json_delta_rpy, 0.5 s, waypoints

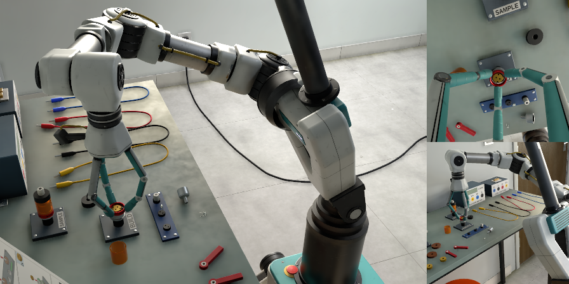R 587 70 54, 1 0 -100, -73 -68 -1, 25, tips 0 -18 198, 16 10 199, -17 10 199. Camera 668 879 766, -27 -77 -57, -94 33 0

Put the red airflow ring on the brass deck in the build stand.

{"arm": {"position": {"x": 0.9, "y": 0.4, "z": -18.1}, "grip": 0.06, "thumb": {"thumb_x": 0.0, "thumb_y": 20.6, "thumb_z": -7.2}, "index": {"index_x": -25.7, "index_y": -15.5, "index_z": -10.8}, "middle": {"middle_x": 27.4, "middle_y": -16.3, "middle_z": -11.9}}}
